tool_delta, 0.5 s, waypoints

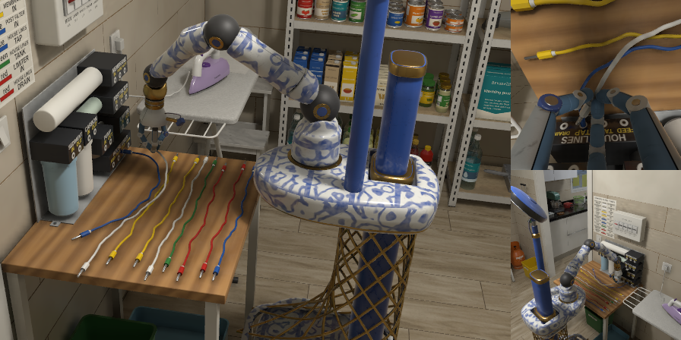R -287 986 1922, -7 100 4, -72 -2 -69, 2, tips 0 -13 146, 8 5 145, -3 5 142. Base. Camera 1075, 2 48 88, 100 -4 0

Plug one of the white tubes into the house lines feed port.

R521549532497497440498t500509495i492495495m503496498 B500500500
